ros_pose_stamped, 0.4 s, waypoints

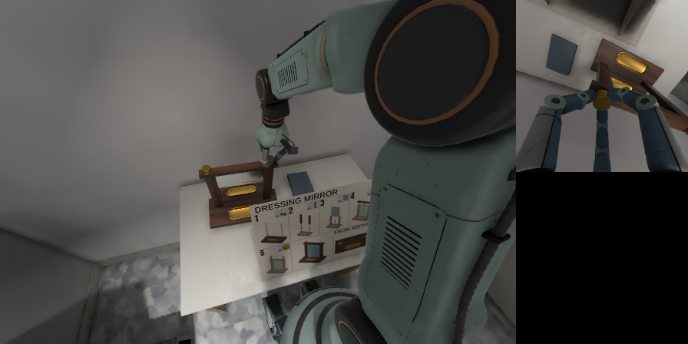R 437 25 273, 0 0 -100, 22 98 0, 22, tips 0 -19 145, 17 8 146, -16 10 146. Base. Camera 45 188 758, 58 -18 -80, -30 -96 0
pose: {position: {x: 0.4373, y: 0.0249, z: 0.2732}, orientation: {x: 0.110, y: 0.994, z: -0.001, w: 0.001}}
gripper: {position: 0.0220}
thumb: {thumb_x: 0.0000, thumb_y: -0.0188, thumb_z: 0.1453}
index: {index_x: 0.0171, index_y: 0.0082, index_z: 0.1461}
middle: {middle_x: -0.0165, middle_y: 0.0101, middle_z: 0.1459}
base: {forward: 0.0000, left: 0.0000, turn_left: 0.000}

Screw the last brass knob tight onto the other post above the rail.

pose: {position: {x: 0.4375, y: 0.0249, z: 0.2739}, orientation: {x: 0.534, y: 0.845, z: -0.002, w: 0.000}}
gripper: {position: 0.0075}
thumb: {thumb_x: 0.0000, thumb_y: -0.0135, thumb_z: 0.1430}
index: {index_x: 0.0051, index_y: 0.0062, index_z: 0.1411}
middle: {middle_x: -0.0084, middle_y: 0.0030, middle_z: 0.1418}
